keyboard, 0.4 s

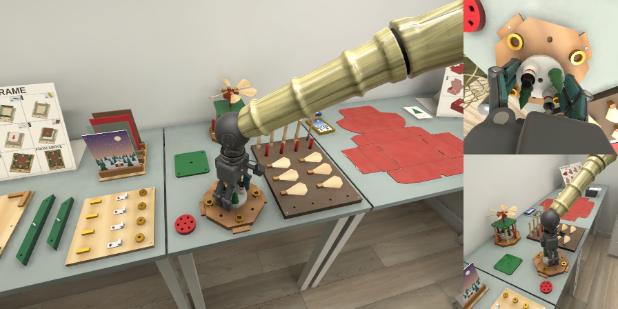R 4 532 429, 0 100 0, 57 0 82, 84. Camera 575, 0 66 75, 100 0 0

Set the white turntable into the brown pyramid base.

> d1 f6 j1 x4
